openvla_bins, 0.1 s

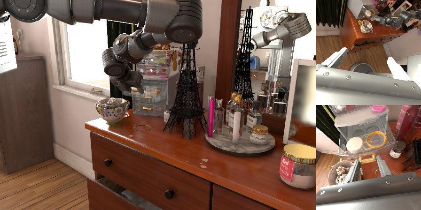R -90 -59 1117, 29 41 86, 93 11 -36, 44. L -614 -276 1063, 77 62 13, 23 -9 -97, 110. Camera 1210, 0 -96 -28

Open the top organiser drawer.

128 128 128 128 128 128 137 128 128 128 128 128 128 255
